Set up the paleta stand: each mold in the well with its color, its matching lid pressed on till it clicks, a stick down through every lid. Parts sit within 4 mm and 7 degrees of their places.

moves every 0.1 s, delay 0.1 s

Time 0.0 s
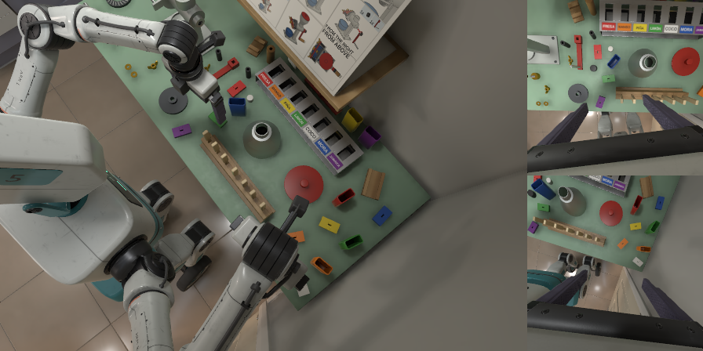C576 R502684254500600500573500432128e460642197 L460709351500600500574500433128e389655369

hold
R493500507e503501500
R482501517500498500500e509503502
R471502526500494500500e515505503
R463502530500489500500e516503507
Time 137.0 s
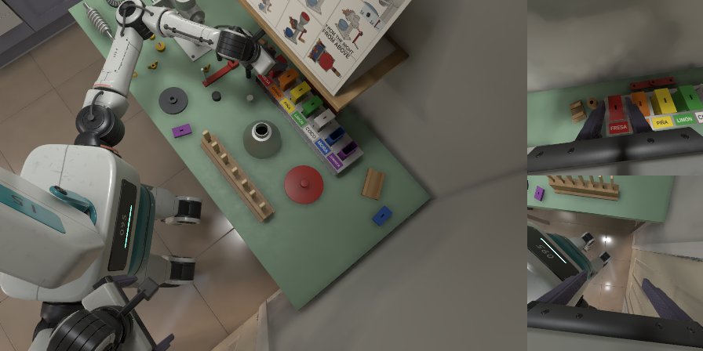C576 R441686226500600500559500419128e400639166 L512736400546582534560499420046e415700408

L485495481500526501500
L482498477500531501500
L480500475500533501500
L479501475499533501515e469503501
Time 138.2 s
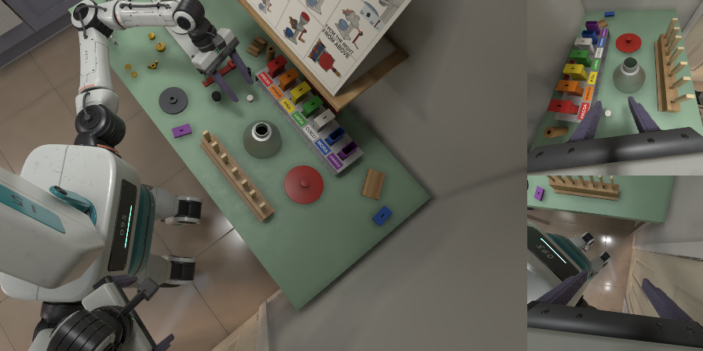C576 R441686226500600500559500419128e400639166 L481736371539583460429500430061e384702409

L466506482500534500500e501503500
L466506483500533500500
L466507484500533500500
L466508485500534500500
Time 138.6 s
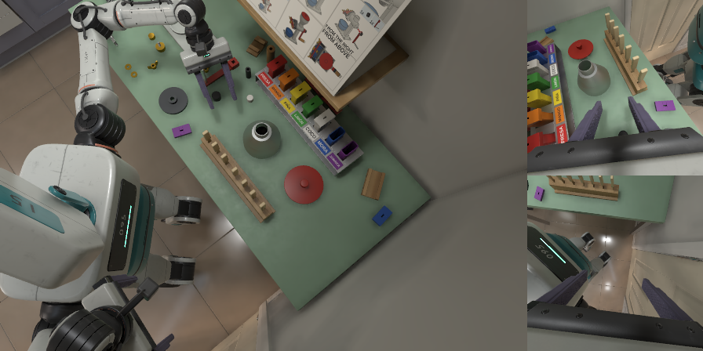C576 R441686226500600500559500419128e400639166 L466738363516583446404501473061e385703409

L467508486499534500500
L468509488499533501500
L469510489500533501500
L470510489500533500500
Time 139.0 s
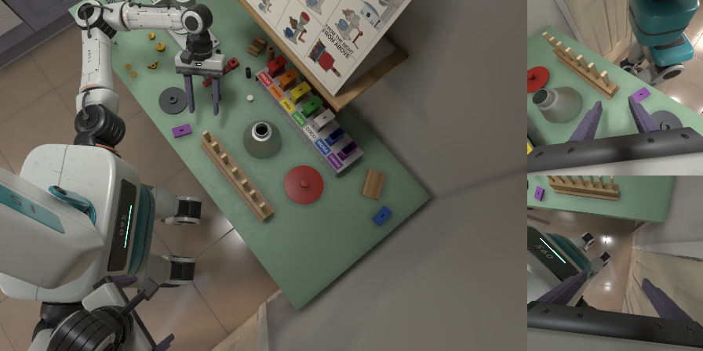C576 R441686226500600500559500419128e400639166 L454741358490582444402500517061e388702409

L471510490500533500500
L472511491500533500500
L474512492500532501500
L477513493500529501500
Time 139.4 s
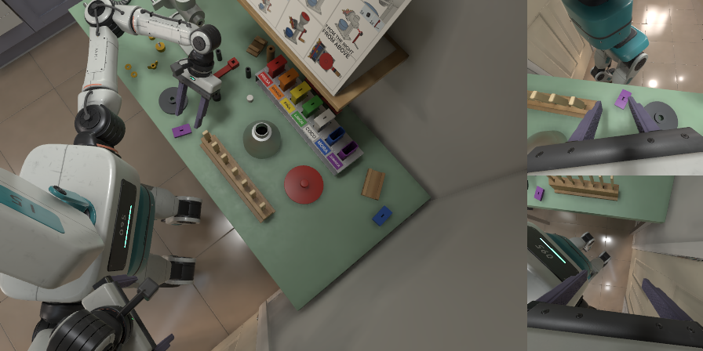C576 R441686226500600500559500419128e400639166 L441746354465582456423501563061e395701410

L483512495500522500500
L489510497500514500500
L495505499500506500500
hold
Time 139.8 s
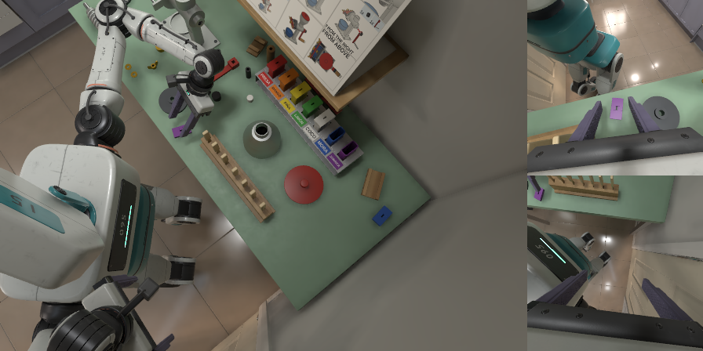C576 R441686226500600500559500419128e400639166 L433751352451582471450500586061e402700410

L500500499500500500500
hold
L500502500
L500513500
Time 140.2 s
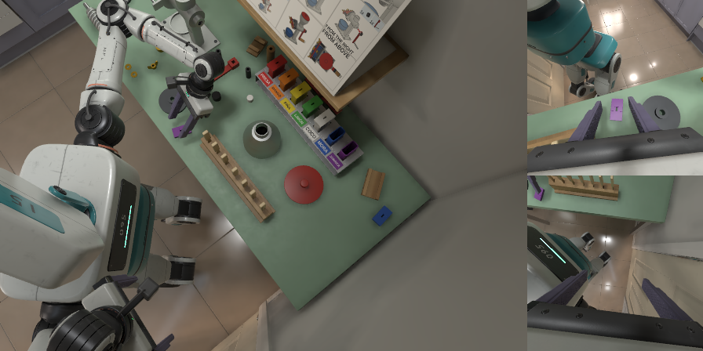C576 R441686226500600500559500419128e400639166 L432751351450582471450500587061e402700410

L500524499
L500525500
L500520500
L500511500
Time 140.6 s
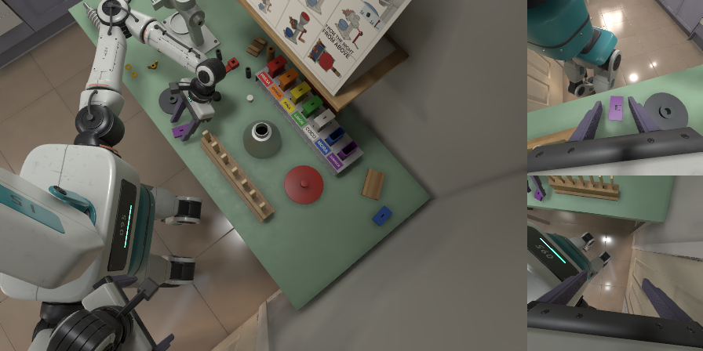C576 R441686226500600500559500419128e400639166 L432759351450582471450500587061e402701410

L500505500500500499461
hold
hold
hold
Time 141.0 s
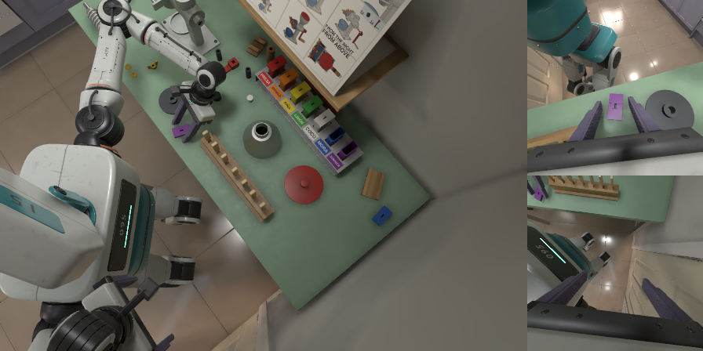C576 R441686226500600500559500419128e400639166 L432763351451582471450500587061e402701410

hold
hold
hold
hold
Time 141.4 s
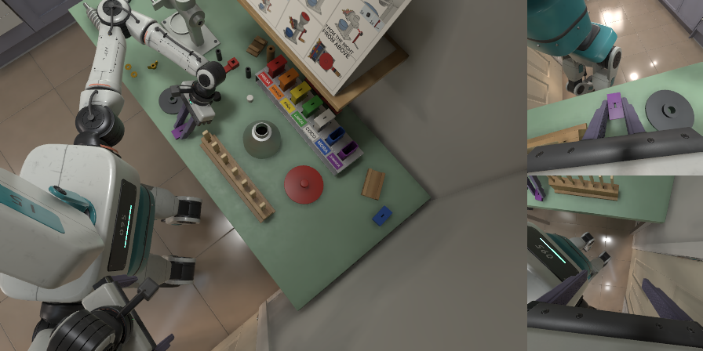C576 R441686226500600500559500419128e400639166 L432763351451582471450500586031e402701410

L500497500
L500484499500499500500
L501469498500497500500e497502500
L503458493500491500500e497502500
L506451487500484501500e497501500
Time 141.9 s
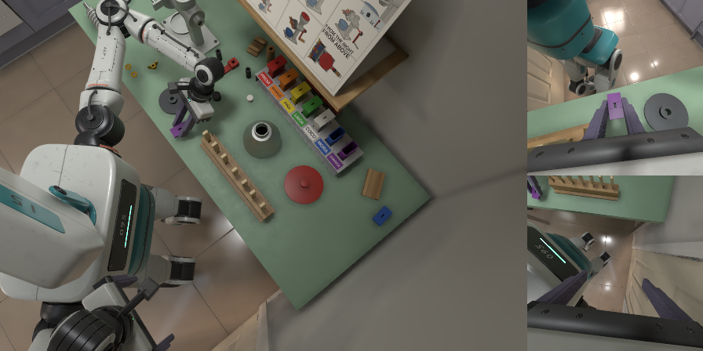C576 R441686226500600500559500419128e400639166 L433756351452583470448500585031e401701410

L511454480500476501500e496500500
L517461476500469500500e495501500
L523469476499466500500
L528476477499466500500
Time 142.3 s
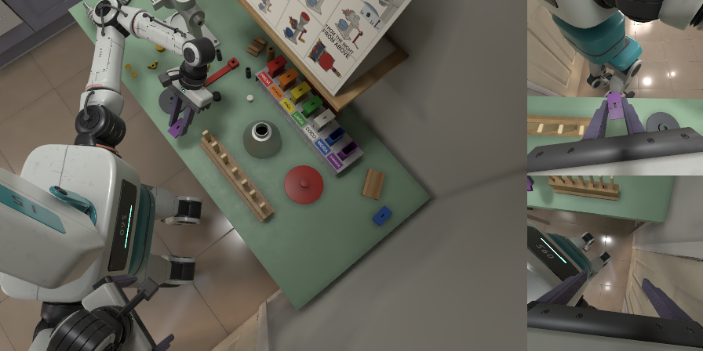C576 R441686226500600500559500419128e400639166 L437736343465583457422500563031e399701410

L535481479499466500500
L541485481500466500500
L547488484500466500500
L552491486500466500500
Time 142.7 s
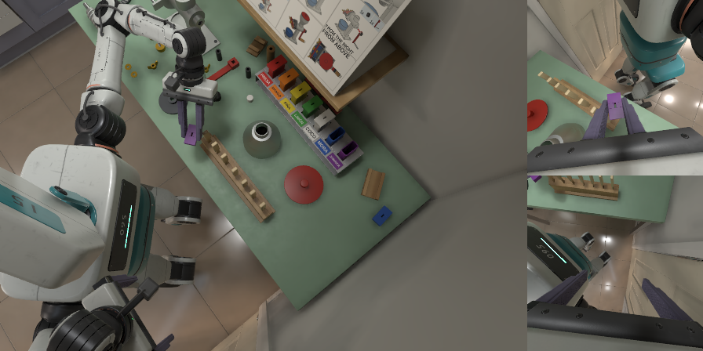C576 R441686226500600500559500419128e400639166 L452728334491583445401500516031e401700410

L556493489500466500500
L559495491500467499500
L559498493500467499500e530492494
L559499494500468500500e533491492
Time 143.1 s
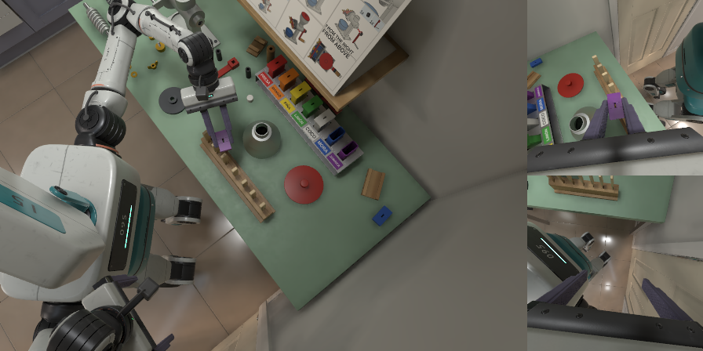C576 R441686226500600500559500419128e400639166 L476724328518583448406500467031e412698409

L559500496501468500500e537488489
L559501498501467500500
L559502499501467499500
L558504500501467499500
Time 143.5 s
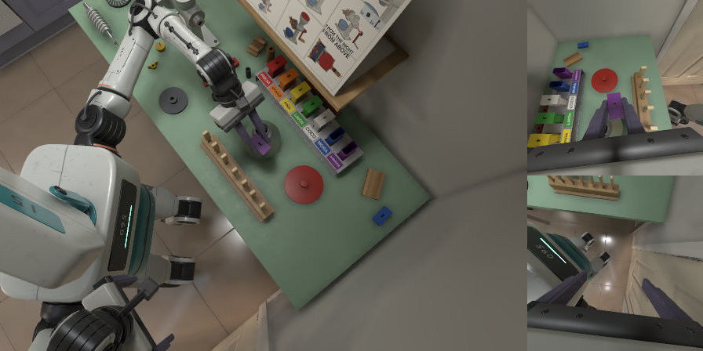C576 R441686226500600500559500419128e400639166 L502724326540584463432499426031e428693404

L557504501500466499500
L557505503500466499500
L556505505501466499500e541488464
L554506506501465499500e539488460
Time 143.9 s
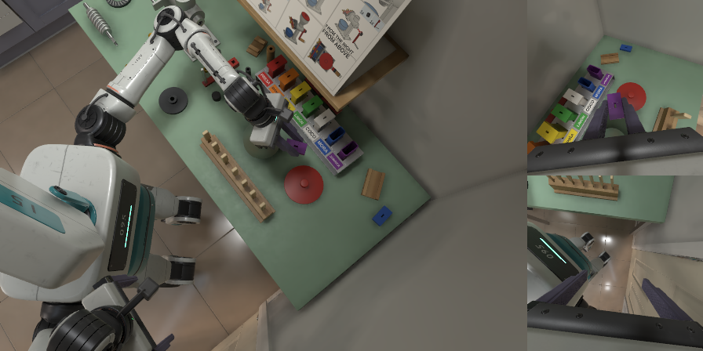C576 R441686226500600500559500419128e400639166 L527725326553584486476499403031e447689392

L552505508501465498500e537489455
L550507509501466498500
L548507509501467498500
L543509509501470498500
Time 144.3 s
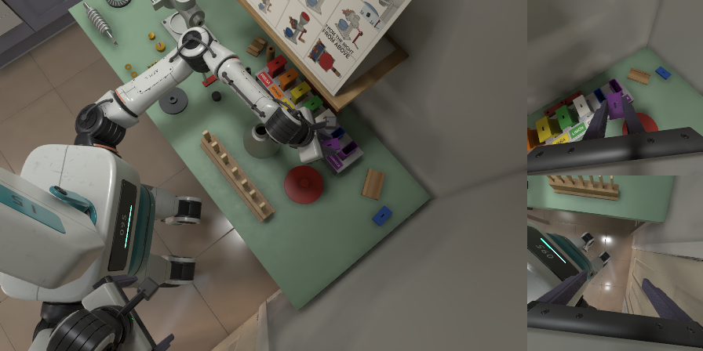C576 R441686226500600500559500419128e400639166 L550728328553583514527499404031e463685372

L532508507502477498500
L520508506502485498500
L510505504501492499500
hold
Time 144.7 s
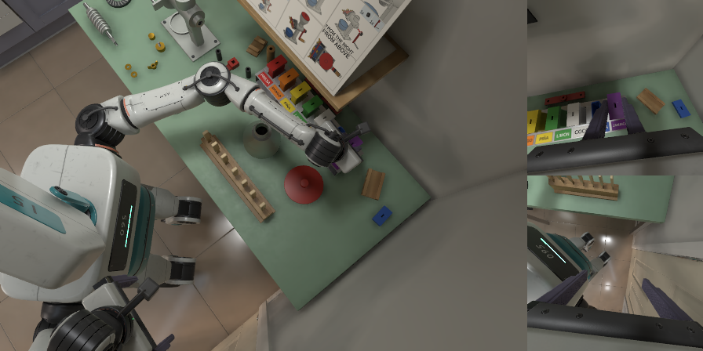C576 R441686226500600500559500419128e400639166 L565732330546582534560499420031e473686350

hold
hold
hold
hold
L499504500
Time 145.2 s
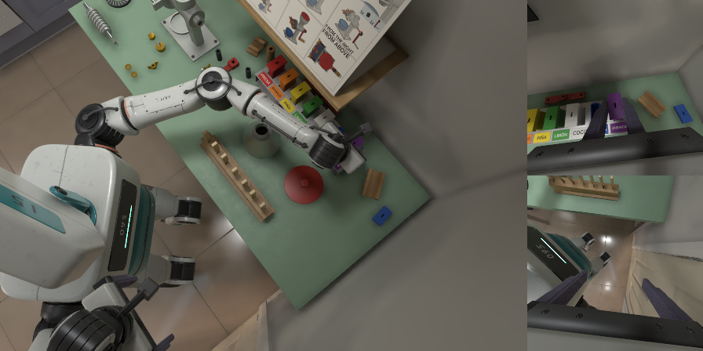C576 R441686226500600500559500419128e400639166 L565732331546582534561499421031e473686350

L498508500500501500500
L499513500
L500515500
L500512499
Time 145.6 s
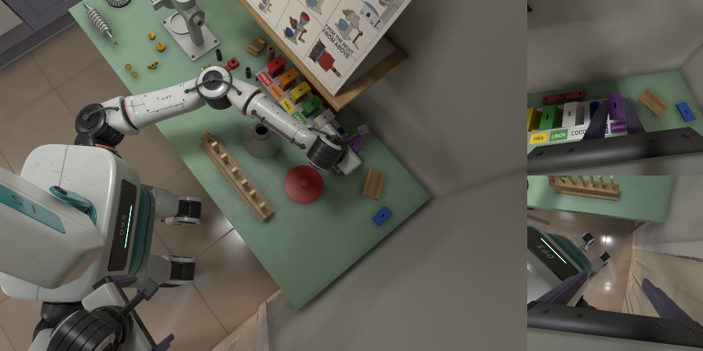C576 R441686226500600500559500419128e400639166 L564736331546582534560500420031e473688351

L500508499
L500505500
L500504500
hold
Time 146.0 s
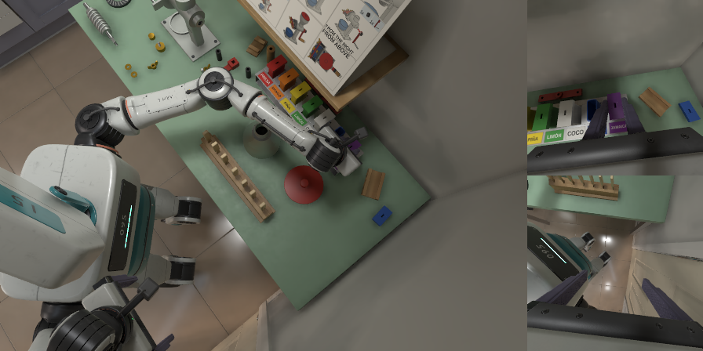C576 R441686226500600500559500419128e400639166 L565739331546582534560500420031e473690352

hold
L500500500
hold
L500501500
L500504500500500501500
L500508500499500502500
L500512500
L500515500498500502500
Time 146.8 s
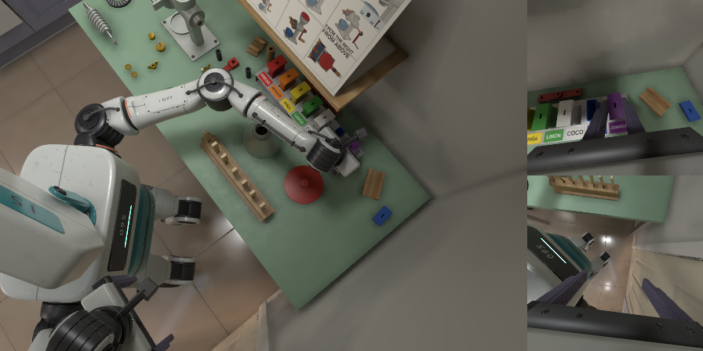C576 R441686226500600500559500419128e400639166 L564740330546582534560500420031e473691351

L500517500498500503500e501503499
L500518500
L500518500
hold
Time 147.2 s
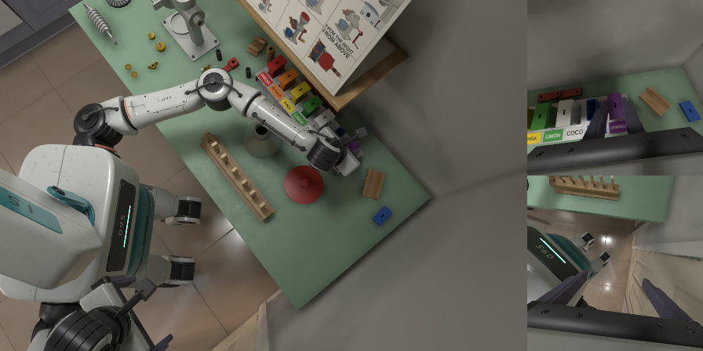C576 R440686226500600500559500419128e400639166 L564740331545582534560499420031e473690351

hold
L500509500500501502500
L500502500501501500515
L500501500
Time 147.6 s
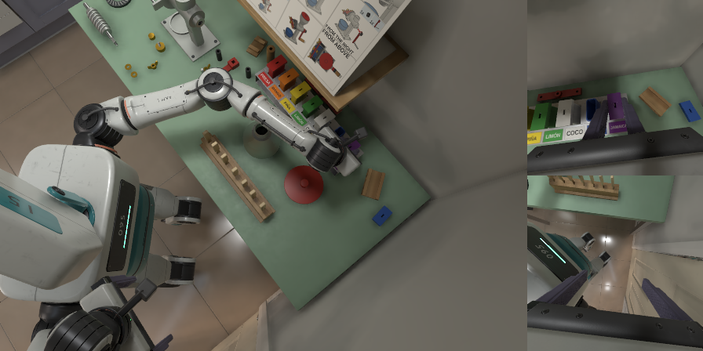C576 R441686226500600500559500419128e400639166 L564740330546582534560500420031e473690351

hold
hold
hold
hold
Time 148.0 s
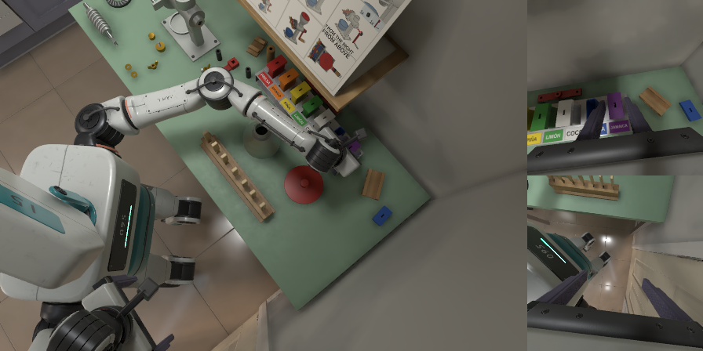C576 R441686226500600500559500419128e400639166 L564740330546582534560500420046e473690352

L500498500
L500489500
L498479500
L489479500
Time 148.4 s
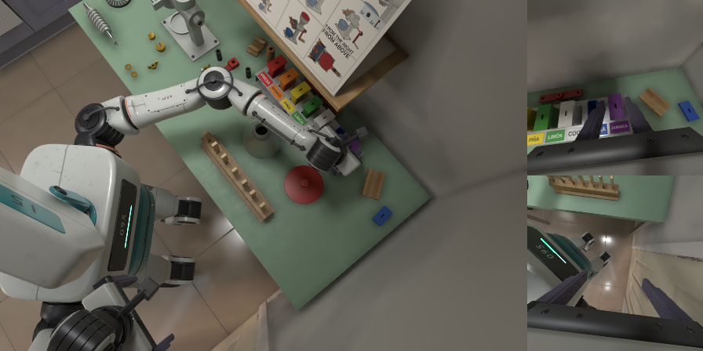C576 R441686226500600500559500419128e400639166 L564736331546582534560500420046e473688352

L479484501
L470488503e490490524
L466491503
L471494502
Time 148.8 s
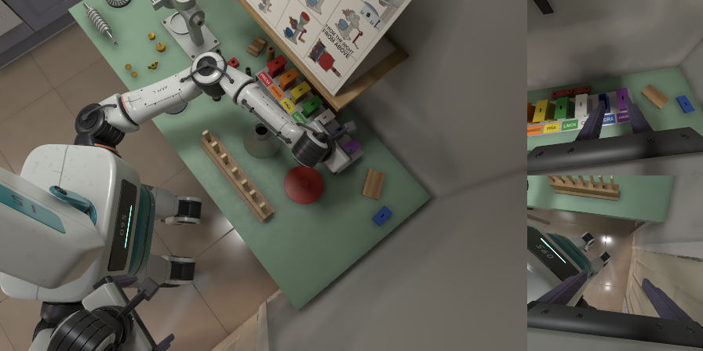C576 R441686226500600500559500419128e400639166 L554730331546582534560500420046e470685358

L480497501
L490499500
hold
L500501500
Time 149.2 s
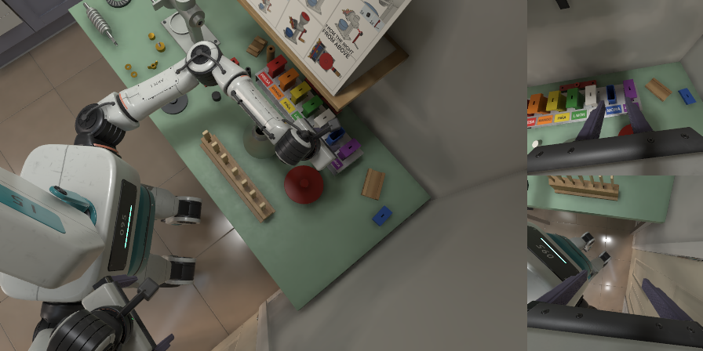C576 R441686226500600500559500419128e400639166 L547729332546582534560500420046e467684365

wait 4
L500501499
hold
hold
hold
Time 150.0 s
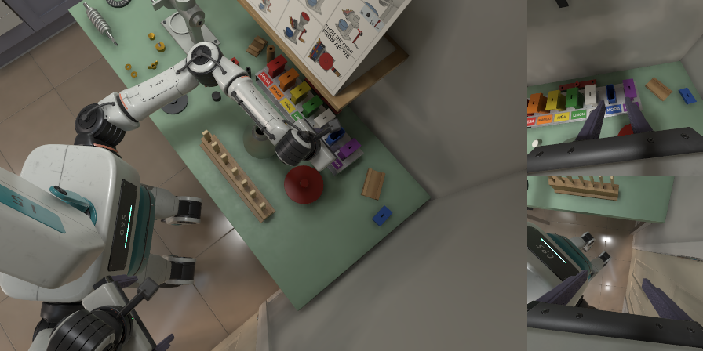C576 R441686226500600500559500419128e400639166 L547729331546582534560500420046e467684365

B500500495
B500500482
B500500465
L500499498 B500500450
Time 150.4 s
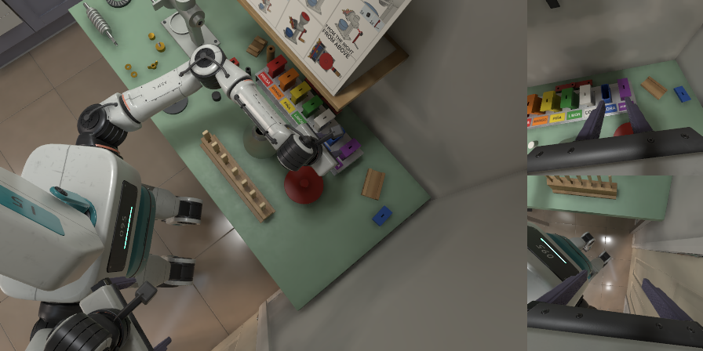C576 R439686224500600500556500417128e398639166 L549729326547582532557500418046e469684363

R499500499 B500500442
L500500499 B500500442
B500500450
B500500465
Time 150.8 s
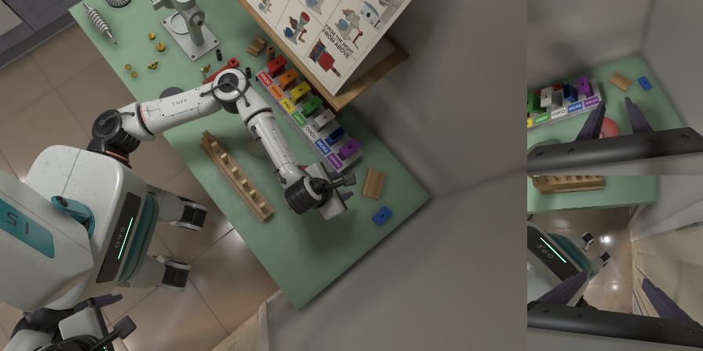C576 R429686214500600500539500408128e376639165 L556729293552582523540500409046e485684343

B500500483
R501500501 L501500503
hold
hold
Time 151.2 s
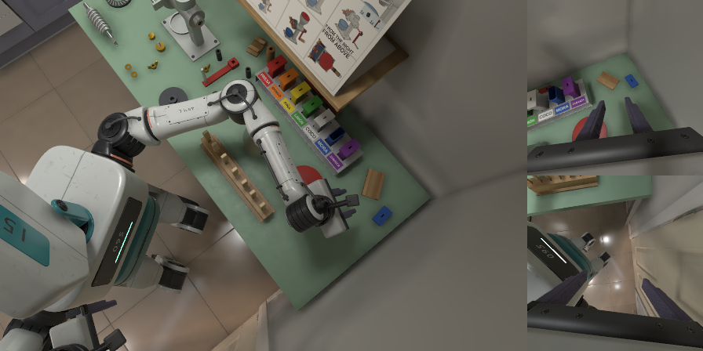C576 R427686213500600500536500407128e373639165 L556729288553582522538500407046e488684340

hold
L512506498501499499519
L525513497501499498500
L535520495502500497500
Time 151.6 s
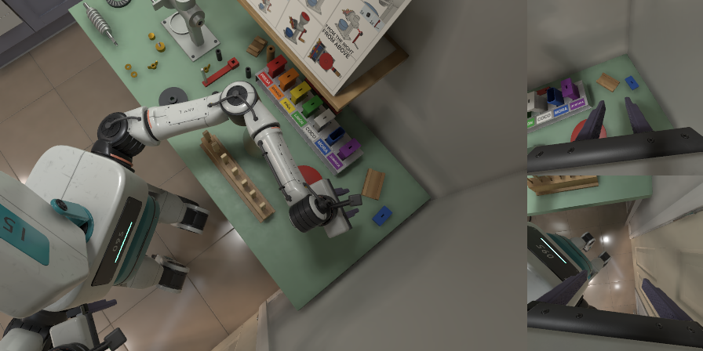C576 R427686213500600500536500407128e373639165 L560731288554581523539500408046e488685339

L541522494502500495500
L544523493502501494500
L544523493502502494500
L542523493502503495500
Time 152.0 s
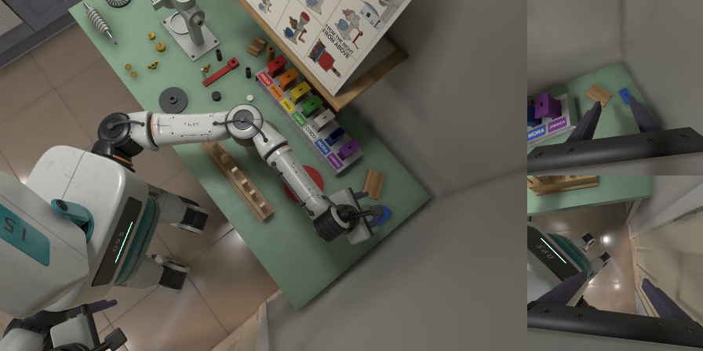C576 R427686213500600500536500407128e373639165 L578741285558577525538500408065e490691328

L537521494501503495500
L526518495501502496500
L515514497
L507508498
